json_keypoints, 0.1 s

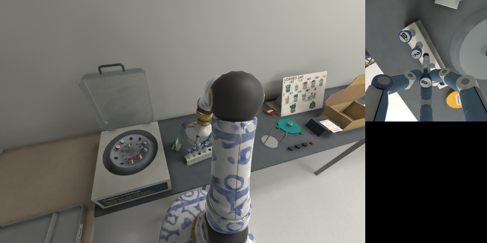R 438 -95 145, -1 -1 -100, 60 -80 0, 14, tips 0 -16 146, 13 7 146, -13 7 146. Base. Camera 18 128 770, 68 -20 -71, -28 -96 0
{"arm": {"points": [439.0, -94.6, 265.4, 428.0, -81.7, 145.4, 448.5, -109.0, 145.4], "thumb": [0.0, -15.8, 146.1], "index": [13.0, 7.0, 146.1], "middle": [-12.6, 7.5, 146.5]}, "base": [0.0, 0.0, 0.000]}

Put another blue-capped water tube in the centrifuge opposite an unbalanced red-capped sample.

{"arm": {"points": [439.5, -94.5, 310.9, 432.5, -87.2, 190.9, 444.5, -103.2, 190.9], "thumb": [0.0, -3.8, 140.1], "index": [-2.0, -1.5, 137.6], "middle": [3.4, -2.0, 137.0]}, "base": [0.0, -0.1, 0.000]}
